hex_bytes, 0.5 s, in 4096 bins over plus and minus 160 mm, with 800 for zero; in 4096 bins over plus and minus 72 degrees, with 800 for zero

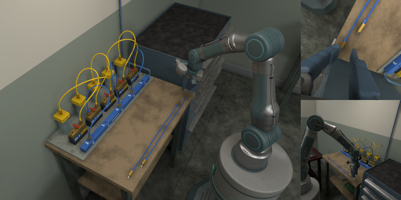R 223 985 1106, -14 98 12, -96 -17 23, 30. Base. Camera 1051, 2 70 71, 100 -3 0

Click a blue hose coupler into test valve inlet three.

7677297FD7C282795FA9F800800800
